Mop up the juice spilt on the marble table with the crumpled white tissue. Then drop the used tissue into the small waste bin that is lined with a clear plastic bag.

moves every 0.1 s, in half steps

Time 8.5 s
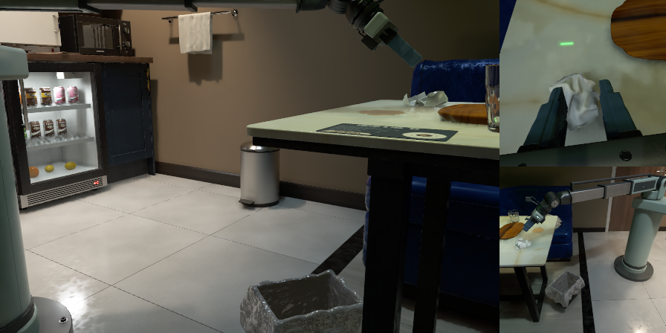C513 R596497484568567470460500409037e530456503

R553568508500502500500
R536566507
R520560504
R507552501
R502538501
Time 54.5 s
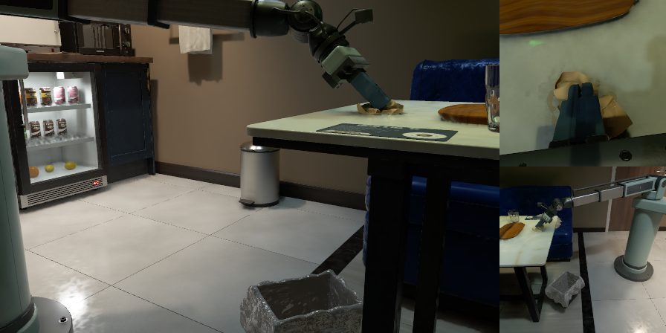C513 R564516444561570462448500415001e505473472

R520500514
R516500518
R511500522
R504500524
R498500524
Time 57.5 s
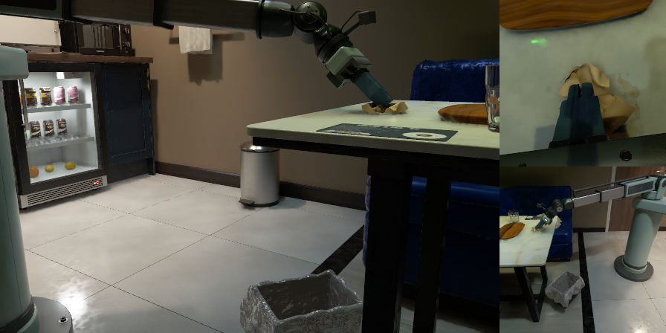C513 R567516450561569462448500415001e508473477

R486500520
R483500514
R488500508
hold
hold
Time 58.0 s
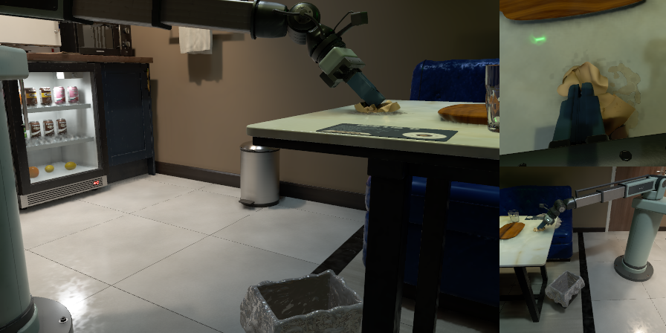C513 R564516453561569462448500415001e505473480

hold
R490500500
R482500500
R477500497
R479502491
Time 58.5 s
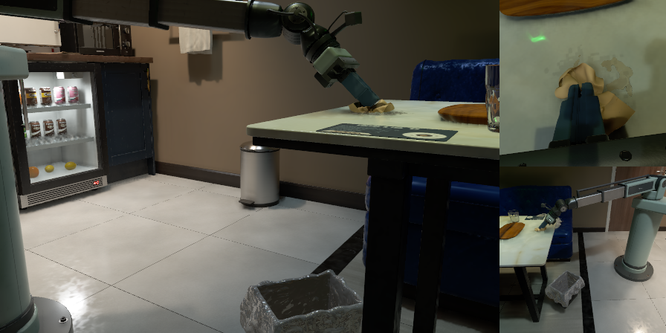C513 R561516452561569462448500415001e502473480

R483502486
R487500484
R493500481
R498500480
R502500481
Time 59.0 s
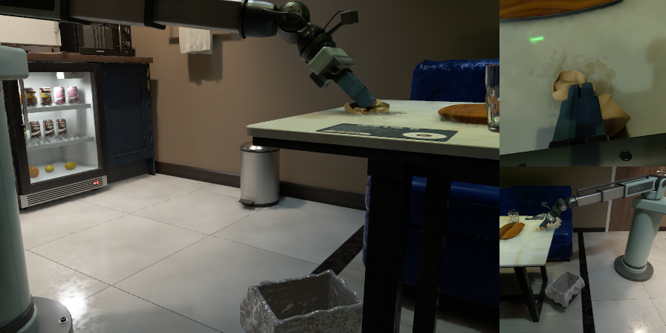C513 R559516448561570462448500415001e499473476

R507498482
R513498485
R516498487
R516500493
R517498498
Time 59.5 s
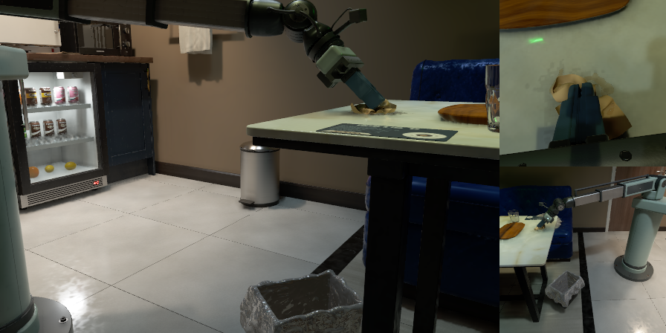C513 R562516445561570462448500415001e503472473

R517498504
R516498506
R512498510
R510498513
R506498515
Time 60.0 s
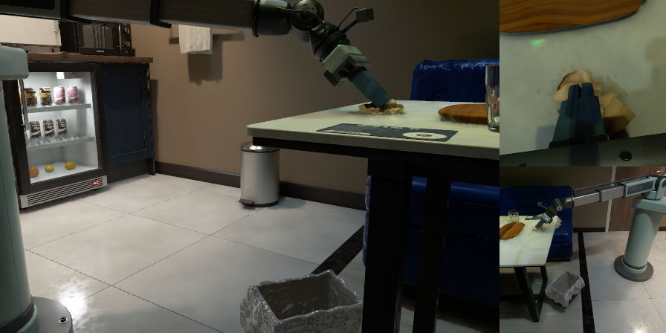C513 R566515447561570462448500415001e506472474

R503500515
R497498516
R494498513
R491498511
R488500508
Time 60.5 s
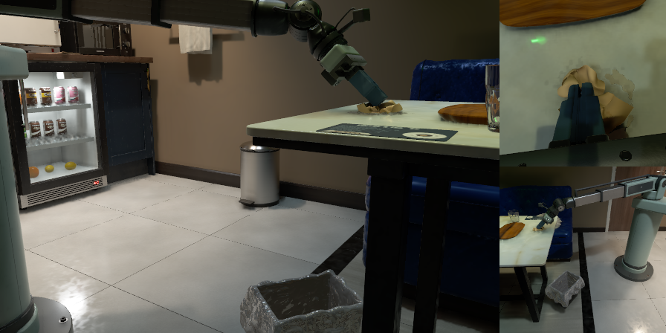C513 R564515451561569462448500415001e505472477

R486500504
R486498501
R488498498
R489500494
R492500491
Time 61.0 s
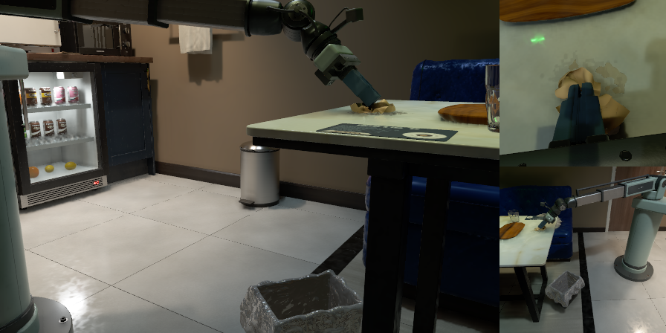C513 R561515451561569462448500415001e502472478

R493500489
R496500492
R498500490
R500500490
R503500490
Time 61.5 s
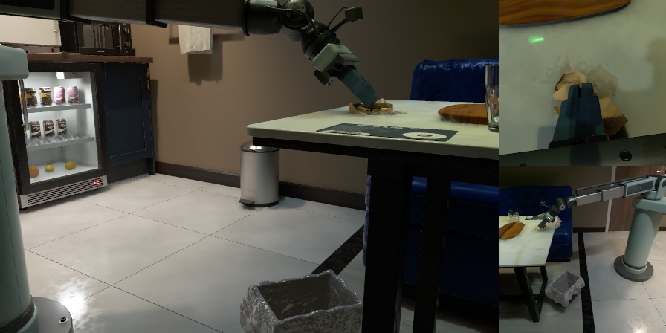C513 R560515448561570462448500415001e501472475

R508500491
R509500492
R511500496
R510500500
R509500502
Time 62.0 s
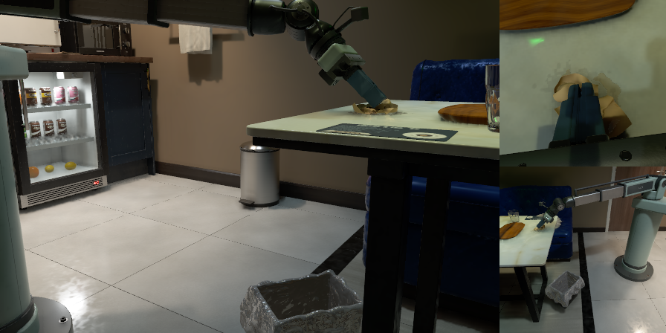C513 R563515447561570462448500415001e504472474

R509498502
R509498505
R506500508
R502500510
R500500510
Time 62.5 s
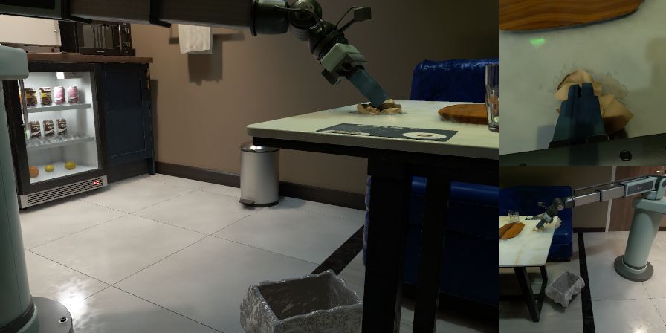C513 R564514448561570462448500415001e505471475

R500500510
R498500509
R495500506
R493500505
R492500504
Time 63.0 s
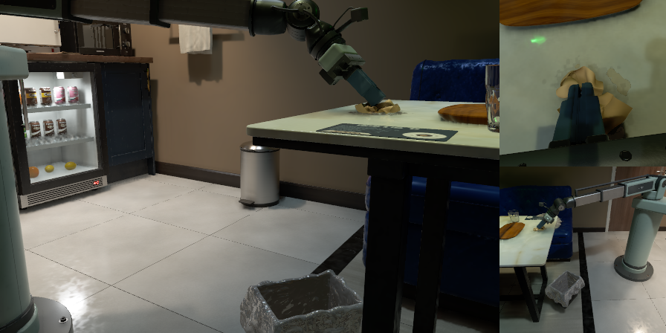C513 R563514450561569462448500415001e504471477

R490500502
R490500500
R493500496
R494500495
R495500493
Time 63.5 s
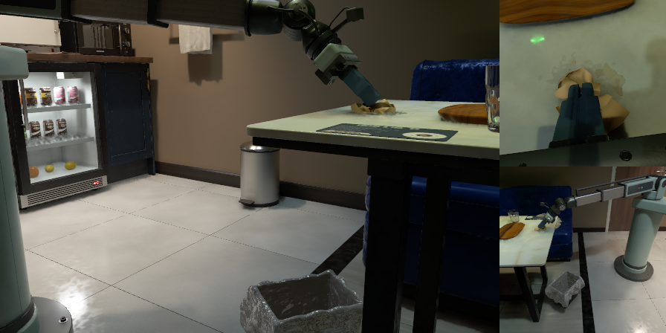C513 R561514450561569462448500415001e502471477

R496500492
R499500492
R501500493
R504500493
R505500494
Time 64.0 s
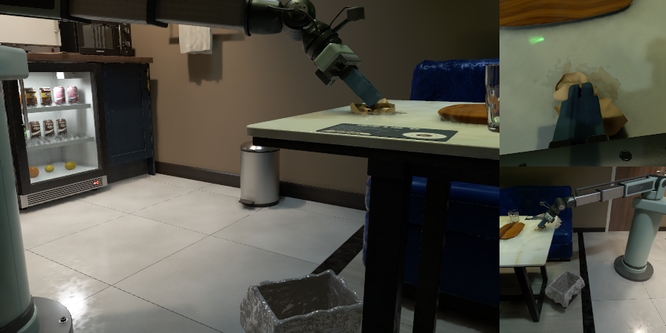C513 R561514448561570462448500415001e502471475

R507500495
R507500498
R507496498
R503478500
R499458502
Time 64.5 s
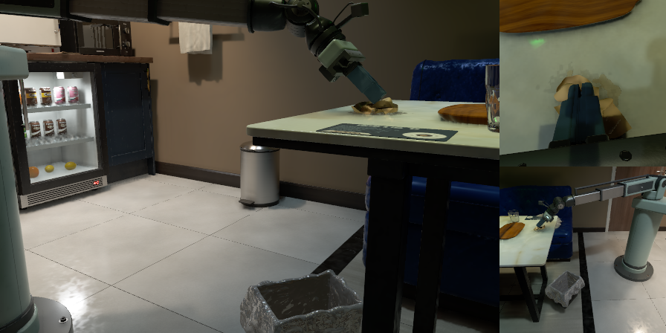C513 R563512447561570462448500415001e504470474

R489442517
R476436535
R458454556502496501500
R447478570502494501500
R441496578500494503500
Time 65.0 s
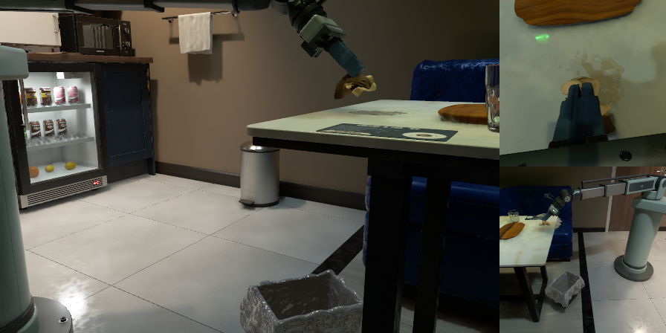C513 R554501460562570464450500413001e495459483

R441500581500494503500
R445500576
R447500573503496503500
R458502556502496501500
R471502538502496501500
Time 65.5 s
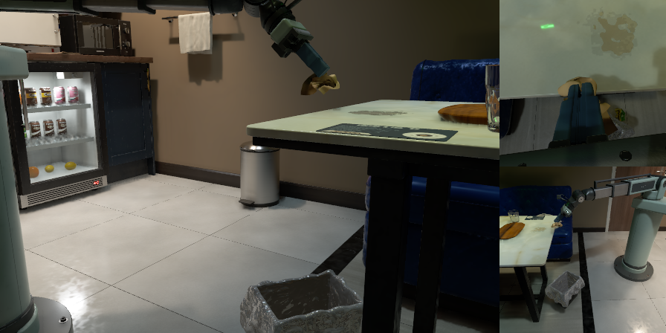C513 R541501477562571467453500412001e481458498

R486500520
hold
hold
R500500500
hold
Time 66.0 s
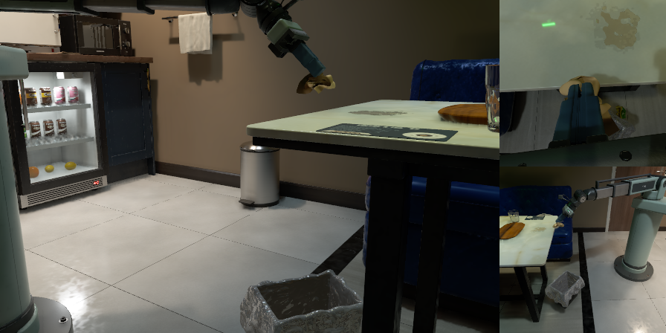C513 R540501479562572468454500411001e479458500

hold
hold
hold
hold
hold
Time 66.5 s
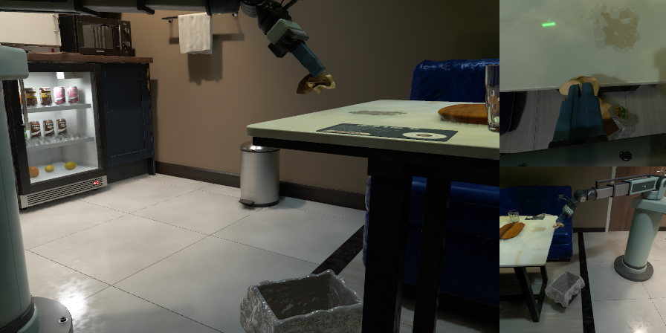C513 R540501479562572468454500411001e479458500

hold
hold
hold
hold
hold
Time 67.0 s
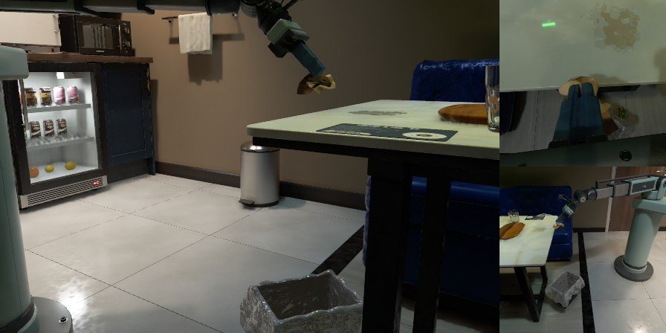C513 R540501479562572468454500411001e479458500

hold
hold
hold
hold
hold
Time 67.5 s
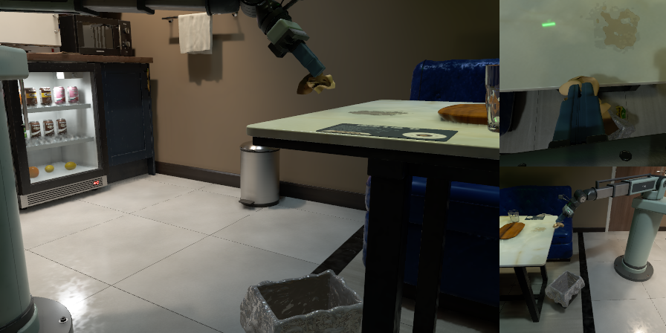C513 R540501479562572468454500411001e479458500

hold
hold
hold
hold
hold
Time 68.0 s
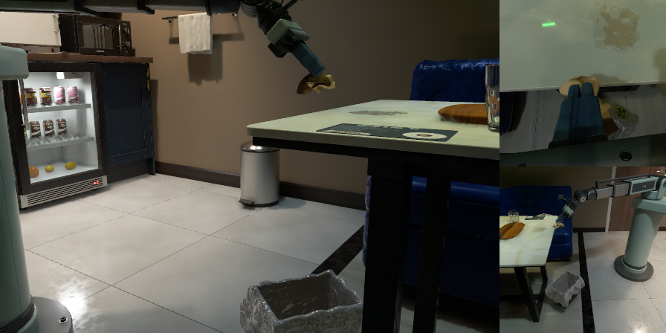C513 R540501479562572468454500411001e479458500

hold
hold
R484514513
R467530527
R450552542500500503500
